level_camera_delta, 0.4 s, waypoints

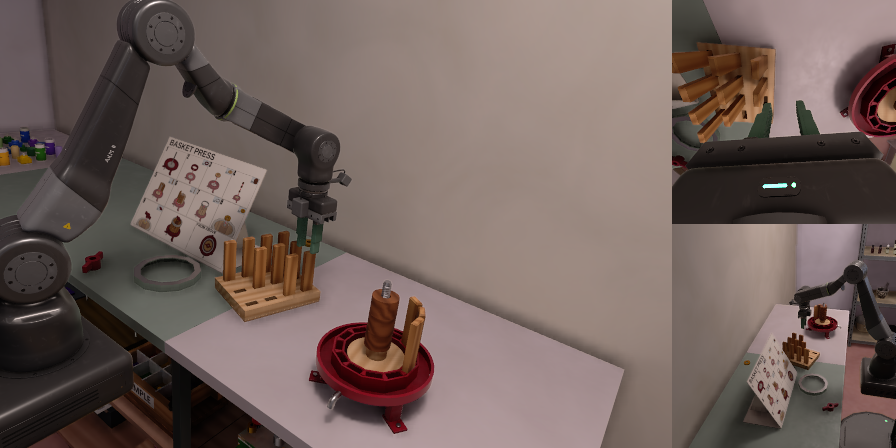R -13 461 998, 0 100 0, 71 0 -71, 34. Base. Camera 643, 4 38 93, 99 -11 0

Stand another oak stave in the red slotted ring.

R464520534500517500500
